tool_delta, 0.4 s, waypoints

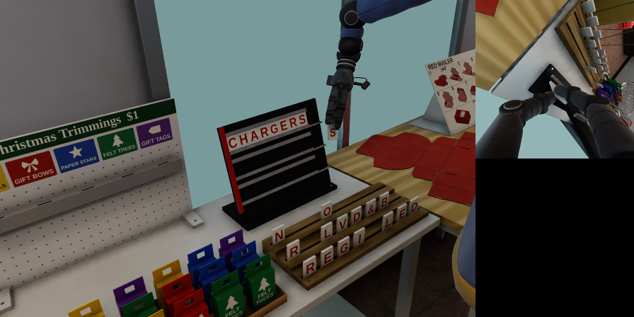R 272 450 1140, -30 83 -47, -19 -54 -82, 22, tips 0 -9 176, 15 8 177, -15 62 178. Camera 627, -4 43 90, 100 9 0

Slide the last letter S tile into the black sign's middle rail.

R480519517503498504486t500510496i500482491m500500500
